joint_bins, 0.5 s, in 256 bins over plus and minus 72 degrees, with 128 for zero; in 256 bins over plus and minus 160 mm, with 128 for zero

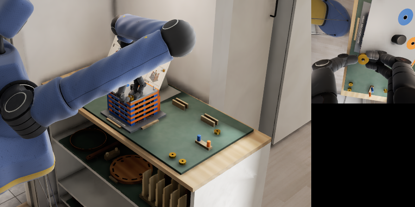R joints 119 22 -104 125 -73 21 168, 568 7 158, 0 0 -100, 91 42 0, 19, tips 0 -24 159, 15 17 160, -15 17 160. Torso joints 609. Camera -184 -1652 1247, 40 75 -52, 89 -46 0

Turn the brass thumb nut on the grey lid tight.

134 127 121 128 135 130 75 53 128 118 129 128 138 129 128 138 129 127
